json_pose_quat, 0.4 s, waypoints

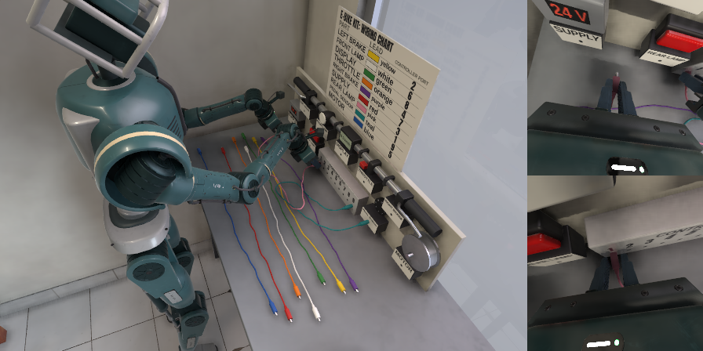R 614 54 41, 58 -1 -82, 0 -100 2, 21. L 556 229 79, 57 1 -82, 0 -100 -1, 11. Base. Camera 89 -765 908, 26 67 -70, 93 -36 0
{"right": {"position": [0.614, 0.054, 0.041], "rotation": [0.007, 0.953, 0.004, 0.302], "gripper": 0.021}, "left": {"position": [0.556, 0.229, 0.079], "rotation": [0.005, -0.955, 0.001, -0.298], "gripper": 0.011}, "base": [0.000, 0.000, 0.000]}

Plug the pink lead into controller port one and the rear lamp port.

{"right": {"position": [0.605, 0.054, 0.051], "rotation": [0.008, 0.953, 0.003, 0.302], "gripper": 0.020}, "left": {"position": [0.559, 0.224, 0.078], "gripper": 0.000}}
